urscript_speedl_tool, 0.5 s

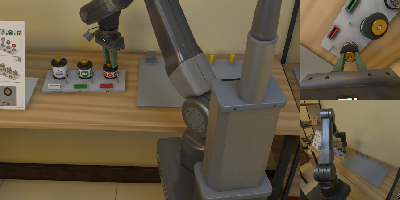R -136 906 1361, 0 100 0, -71 0 70, 29. Base. Camera 975, 1 62 78, 100 -1 0

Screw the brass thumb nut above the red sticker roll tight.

speedl(in_tool([0.001, 0.000, 0.000, -0.02, 0.01, 2.15]), a=5)
rq_move(254)
set_base([0.000, 0.000, 0.000])
